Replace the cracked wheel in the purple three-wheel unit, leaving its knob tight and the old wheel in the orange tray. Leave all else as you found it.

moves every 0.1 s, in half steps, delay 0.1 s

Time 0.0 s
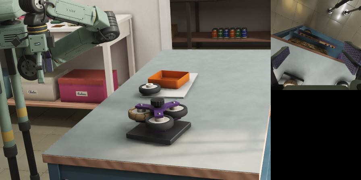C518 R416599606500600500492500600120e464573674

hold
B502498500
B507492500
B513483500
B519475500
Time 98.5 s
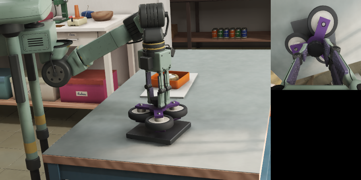C518 R506611567500600500559500419037e497572654

R498500501500610500500
R498500501500610500500
R498500501500610500500
R498500501500610500500
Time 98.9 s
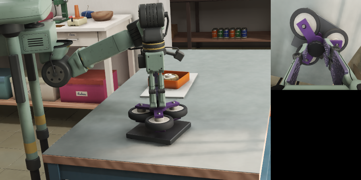C518 R506611567500600500469500405037e499577653

R498500501500608500500
R498500501501610502500e500502500
R498500501501612502500
R498500501500610500500
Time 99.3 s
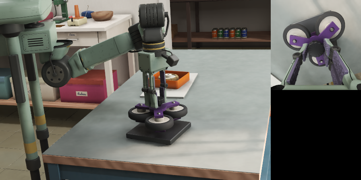C518 R506611567500600500414500449037e500579653

R498500501500610500500e497492503
R498500501500610500500
R498500501500612500500
R498500501500608500500e500496500
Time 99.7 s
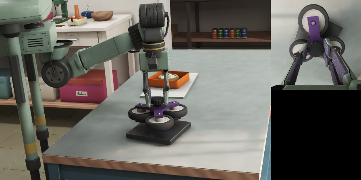C518 R506611567500600500404500529037e500580653

R500500500500610500500e497490503
R500500500500610500500
R500500500500610500500e502504499
R500500500500610500500e498492501
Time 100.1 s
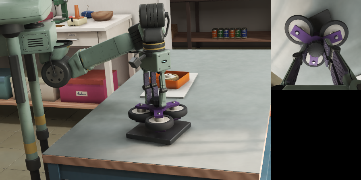C518 R506611567500600500458500591037e500580653

R500500500500608500500
R500500500500608500500e500504500
R500500500500608500500e497492505
R500500500500572500500
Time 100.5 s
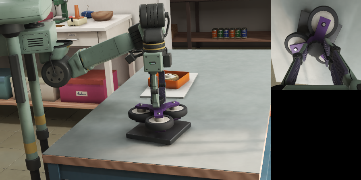C518 R506611567500600500538500592037e499579653

hold
hold
hold
R500500500500502500512
hold
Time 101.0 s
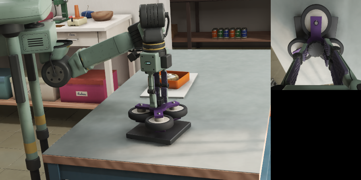C518 R506611567500600500549500587037e499579653

hold
hold
hold
hold
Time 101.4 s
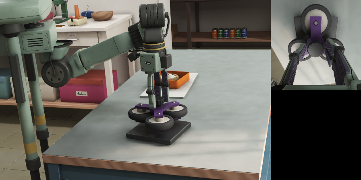C518 R506611567500600500549500587049e499579653

R500500500500484500500
R500500500500444500500
R500500500499412498500
R500500500500402500500
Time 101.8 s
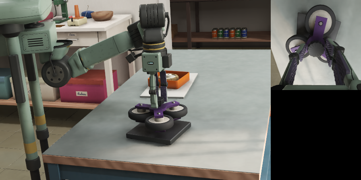C518 R506611567500600500514500599049e499577654

R500498500500400500500
R500498500500400500500
R498500501500398500500
R500500500500402500500
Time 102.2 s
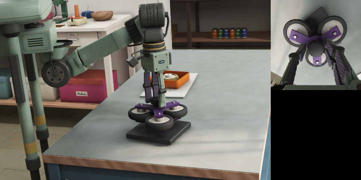C518 R506611567500600500441500581049e497572655

R500500500500400500500
R500500500500398500500e498496501
R500500500500402500500
R500500500500400500500e501502502
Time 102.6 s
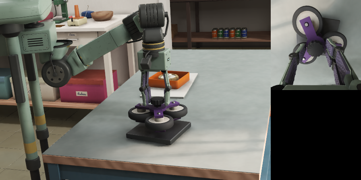C518 R506611567500600500402500518049e496569655

R501498502500398500500e503504500
R500500500500398500500
R500500500500400500500e500502500
R500500500500400500500
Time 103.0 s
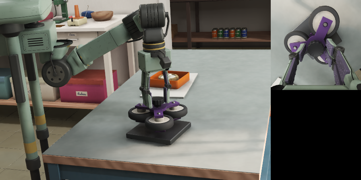C518 R506611567500600500417500444049e496569655

R502502499500400500500e502504499
R500498500500398500500e504508499
R500500500500402500500
R500500500500400500500e500500500
